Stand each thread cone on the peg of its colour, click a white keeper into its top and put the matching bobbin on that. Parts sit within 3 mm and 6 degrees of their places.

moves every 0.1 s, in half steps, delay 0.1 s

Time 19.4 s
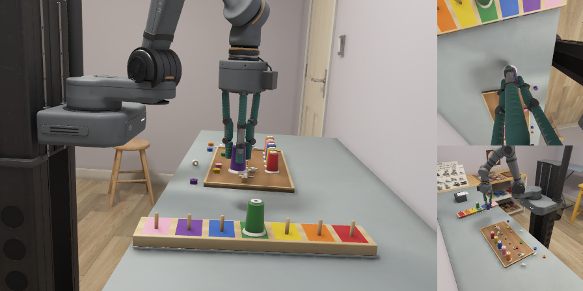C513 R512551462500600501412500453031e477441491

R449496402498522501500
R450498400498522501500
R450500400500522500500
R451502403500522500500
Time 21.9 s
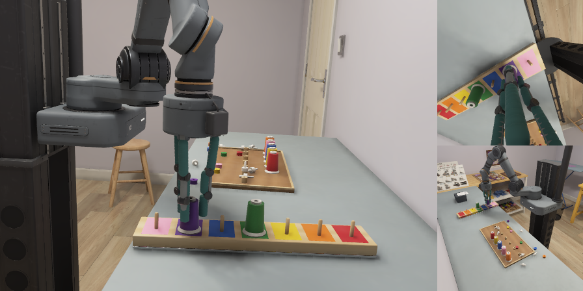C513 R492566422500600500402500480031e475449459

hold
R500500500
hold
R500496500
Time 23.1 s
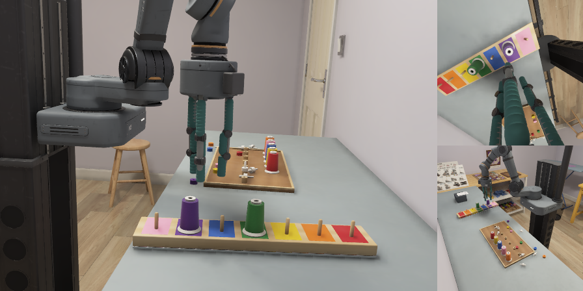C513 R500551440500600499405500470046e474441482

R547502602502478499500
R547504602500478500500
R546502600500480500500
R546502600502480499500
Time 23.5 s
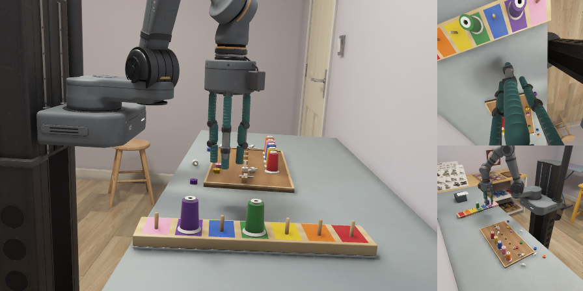C513 R511552462500600499411500455046e477440495

R546502600502478499500
R546502600502478499500
R547504602502480499500
R547504602502480499500
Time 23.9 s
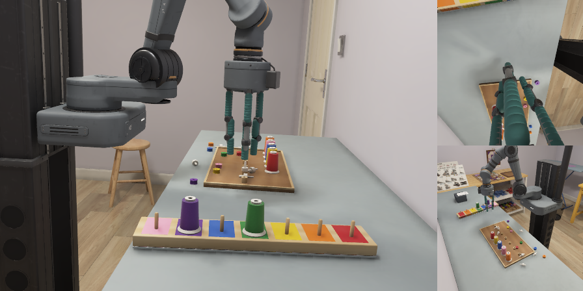C513 R520552484500600499419500441046e480440506

R548502599502478499500
R546502600502478499500
R546502600502478499500
R547502602502480499500
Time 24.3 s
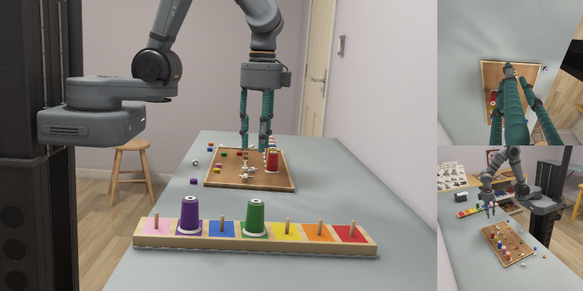C513 R530553505500600500430500429046e486442516

R547504602502480499500
R546508600502480499500
R543514590501482497500
R538520577501488497500
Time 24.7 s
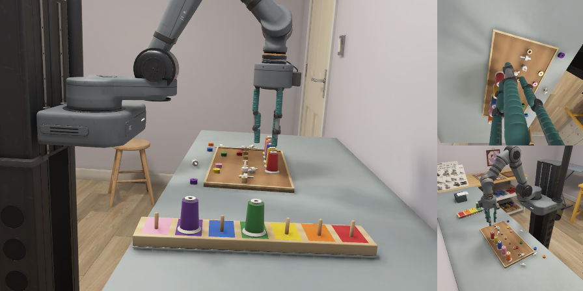C513 R540554527499600500441499419046e494445527

R522524549
R510524522502498499500
R504516505
hold
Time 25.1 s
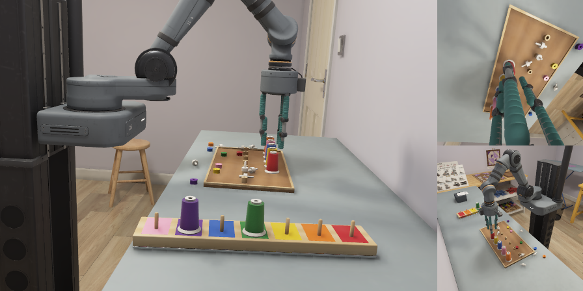C513 R544559536500600500444499417046e499448531

hold
hold
hold
R497516499
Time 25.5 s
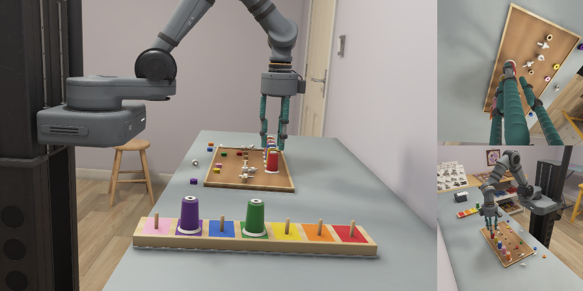C513 R545559536500600500444500417046e499448531

R496532500
R496542500
R498544501
R498536501
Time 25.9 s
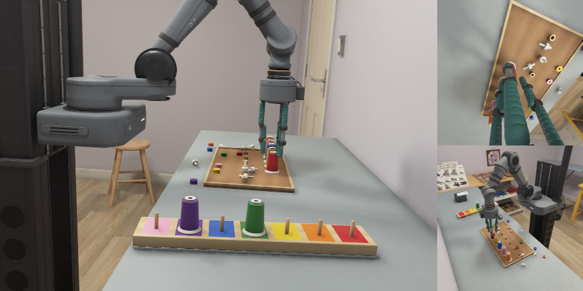C513 R544568536500600500444500417046e503451532

R500524500
R502510499
hold
R500500500
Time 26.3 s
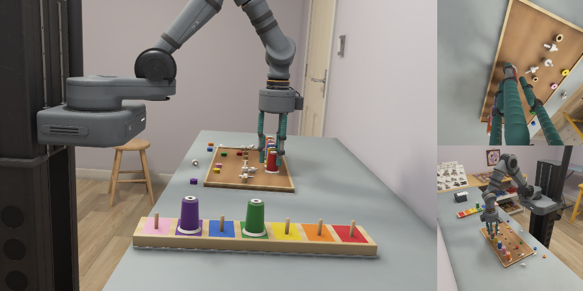C513 R544571536500600500444500417046e505452532

R500500500500500500480
hold
hold
hold
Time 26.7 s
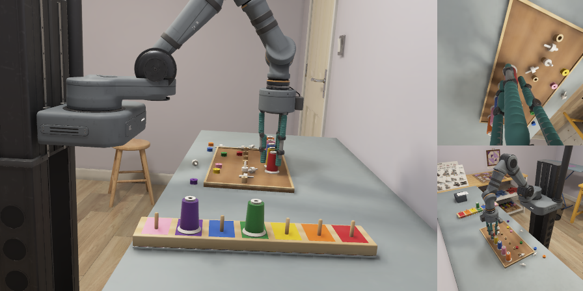C513 R544571536500600500444500417032e505453532

hold
hold
R500500500500500500494
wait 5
R500482500
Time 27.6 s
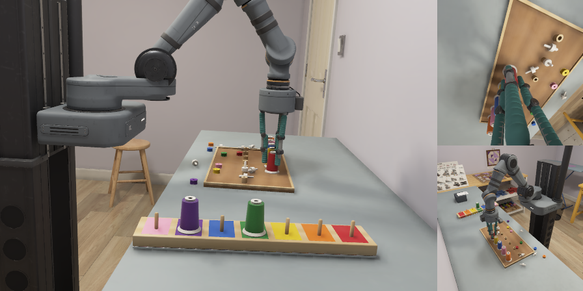C513 R544571536500600500444500417031e505453532

R500462500
R499438498
R498422501
R498422501
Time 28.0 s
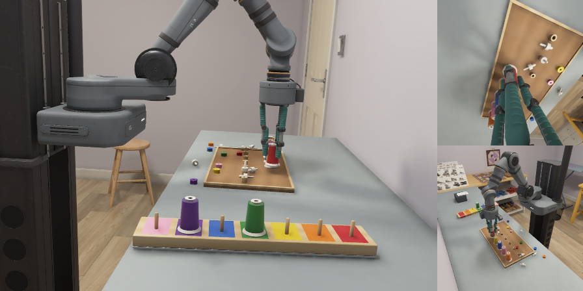C513 R544561536501600500444500417031e497448531

R500434500
R500454500
R500472500
R500488500
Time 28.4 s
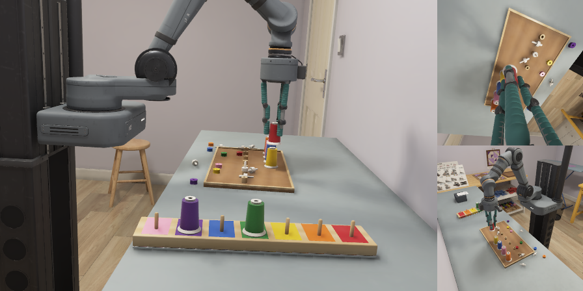C513 R544548536500600500444500417031e492445530

R500496500
hold
hold
B500496500
B500484500
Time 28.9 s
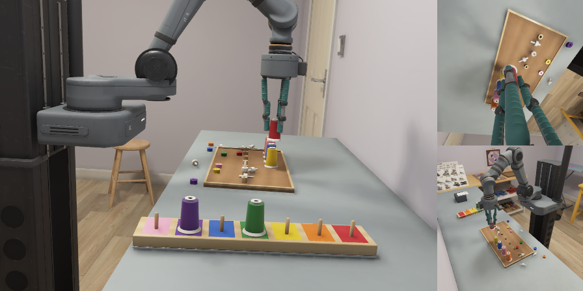C513 R544547536500600500444500417031e492445529

B500468500
B499455500
B499451500
B500456500
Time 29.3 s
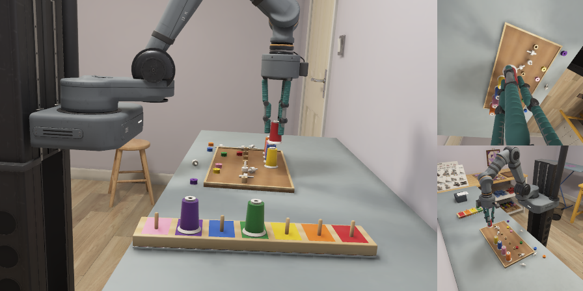C513 R542547518500600500444500417031e491445512

B500469500
B500486500
hold
hold
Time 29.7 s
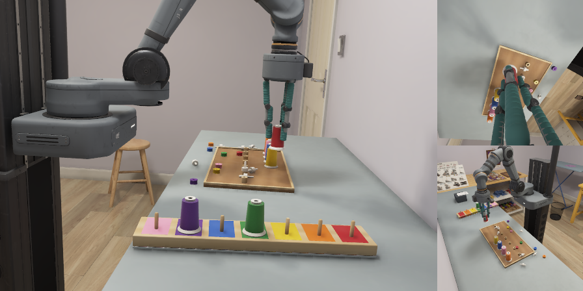C513 R542547509500600501444501417031e490445504

hold
hold
hold
hold
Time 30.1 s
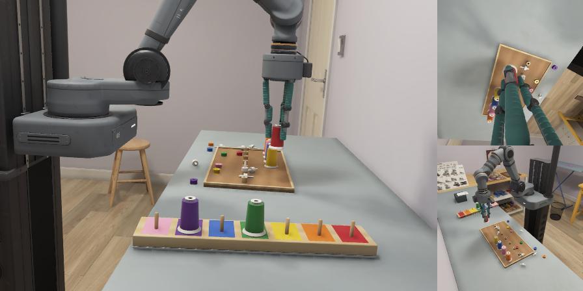C513 R542547511500600500444500417031e490445504

hold
R501480497
R503460488
R511460451500502500500
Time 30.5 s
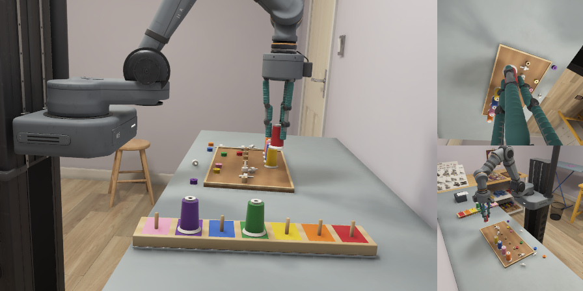C513 R542543510500600500444500417031e489444503

R521474416500506500500
R528490393501510502500
R529500390501510502500
R527504391500510500500
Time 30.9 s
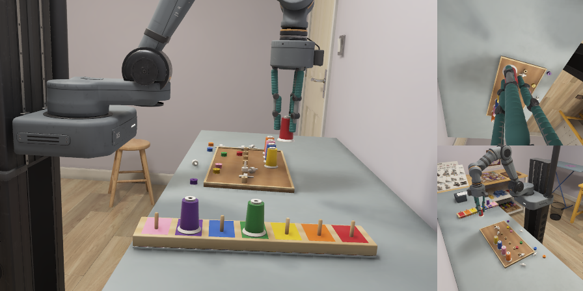C513 R547540492499600501440500420031e493445492

R526504394497510499500
R527504391497508499500
R527504391499508498500
R527504391499510498500
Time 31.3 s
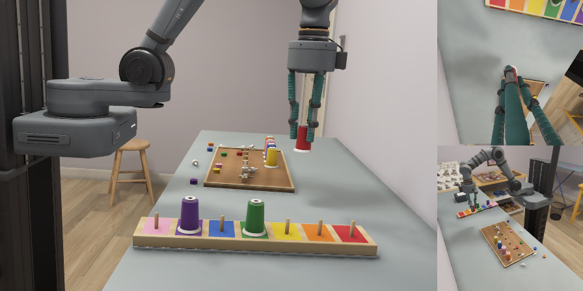C513 R553541466500600500435500424031e499449479

R527506391499510498500
R528508393500510500500
R528512393500510500500
R528520393497510499500
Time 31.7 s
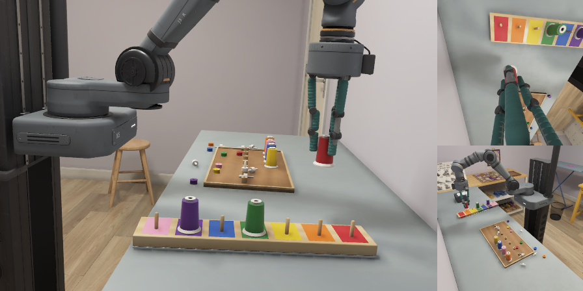C513 R558542445499600501430500429031e506456464

R526530398497510499500
R523544415499508498500
R518556434
R512550464498502496500
